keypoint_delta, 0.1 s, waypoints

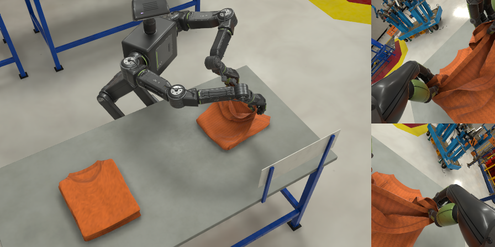R 325 1550 1382, 1 100 0, 88 -1 47, 0, tips 17 45 121, 22 59 126, 4 56 124, -12 54 122, -28 55 109. L 220 1554 1545, 0 100 0, -94 0 -34, 0, tips 17 -45 122, 21 -60 126, 4 -58 124, -13 -54 122, -28 -56 109. Base. Camera 1721, -1 77 64, 100 1 0

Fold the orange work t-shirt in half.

R493500495498501502498501502t501512495i499488496m500497499r500501500l500501500 L492500496499500500499500500t500487494i499513495m500503499r500500500l500499500 B505507499
